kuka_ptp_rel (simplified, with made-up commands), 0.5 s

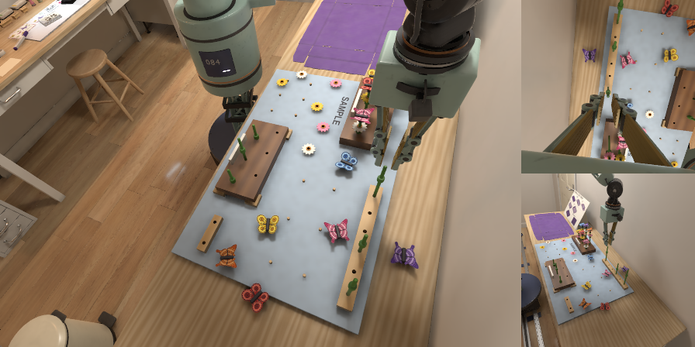R joints -36 43 86 0 50 55, 735 509 1025, 0 0 -100, -33 -94 0, 20. Torso joints 158. Base. Camera 1092 349 1531, -53 -17 -83, -7 99 -15

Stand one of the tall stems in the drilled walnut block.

PTP_REL {A1 0.02, A2 1.41, A3 0.90, A4 -0.01, A5 -2.34, A6 -0.01}
